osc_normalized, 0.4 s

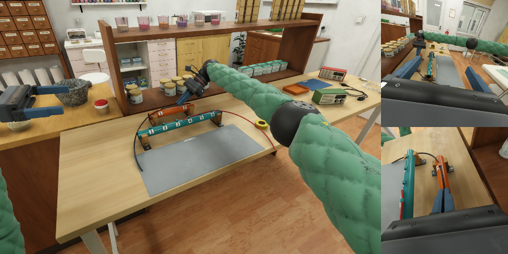R 895 314 929, -53 56 -63, 72 70 1, 3. L 490 498 1111, 61 -79 -7, -79 -61 -5, 110. Camera 147 33 1339, 79 24 -57, 29 -96 0

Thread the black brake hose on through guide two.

[-0.003, -0.001, 0.006, 0.000, 0.000, 0.001, 0.62, -0.001, 0.001, 0.000, 0.000, 0.000, 0.001, -1.00]
